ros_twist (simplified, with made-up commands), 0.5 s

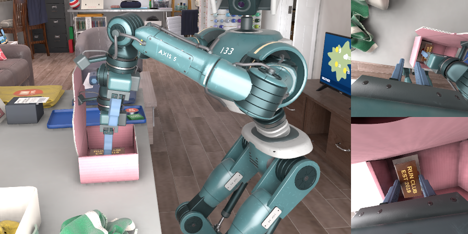R 501 130 61, 10 -2 -99, -16 -99 1, 49. L 501 267 202, 14 -23 -96, -16 -96 21, 28. Base. Camera 625 1127 485, -29 -90 -32, -95 31 0

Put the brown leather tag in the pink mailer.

right_twist: {linear: {x: 0.000, y: 0.002, z: -0.054}, angular: {x: 0.00, y: 0.00, z: 0.00}}
right_gripper: {position: 0.064}
left_twist: {linear: {x: 0.000, y: 0.000, z: 0.000}, angular: {x: 0.00, y: 0.00, z: 0.00}}
left_gripper: {position: 0.028}
cmd_vel: {linear: {x: 0.000, y: 0.000}, angular: {z: 0.000}}
